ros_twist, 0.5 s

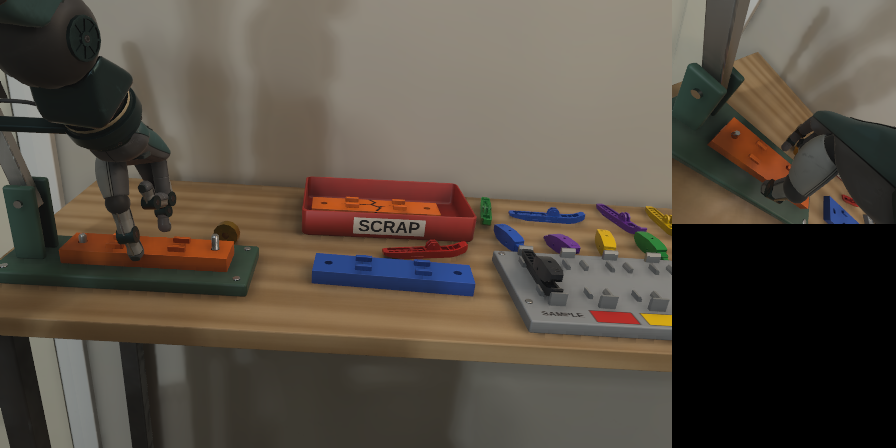R 538 -268 824, -5 -11 -99, 94 -35 0, 33, tips 15 13 124, 14 79 125, 7 43 67. Camera -21 -330 1080, 89 -22 -40, -22 -97 5

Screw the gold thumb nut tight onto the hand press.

twist: {linear: {x: 0.088, y: -0.126, z: 0.055}, angular: {x: 0.15, y: -0.08, z: -0.37}}
gripper: {position: 0.033}
thumb: {thumb_x: 0.000, thumb_y: 0.000, thumb_z: 0.000}
index: {index_x: 0.000, index_y: 0.000, index_z: 0.000}
middle: {middle_x: -0.002, middle_y: 0.003, middle_z: 0.009}
